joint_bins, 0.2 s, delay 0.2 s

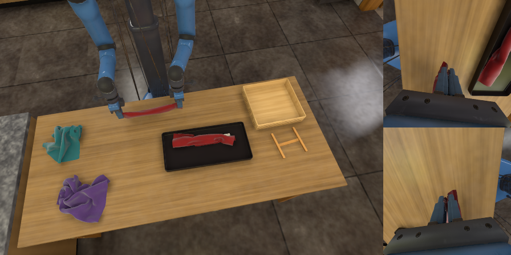R joints -3 -15 123 -1 -97 -88, 375 -205 82, 18 0 -98, -98 0 -18, 11. L joints -20 -13 121 -3 -98 -71, 370 124 81, 17 0 -99, 99 0 17, 6. Torso joints 757. Base. Camera 1028 91 1121, -44 6 -90, 18 98 -2

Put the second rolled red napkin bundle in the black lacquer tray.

127 128 128 128 128 129 25 129 128 128 128 128 127 14 128 128 132 128
